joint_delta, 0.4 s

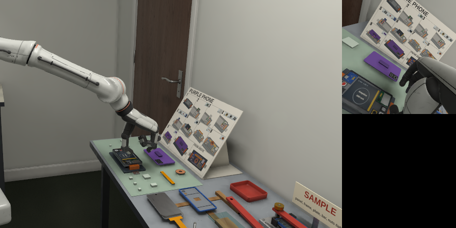R joints 25 9 104 7 37 -32, 638 -205 855, 0 3 -100, 97 -23 0, 34, tips 22 27 165, 22 103 162, 9 62 105, -14 57 93, -31 56 85. Torso joints 308. Base. Camera -102 -1286 1395, 61 75 -28, 79 -61 8

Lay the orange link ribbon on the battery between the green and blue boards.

R544541452532519438480t502514489i503483494m500500500r500501499l501500499 B500500500
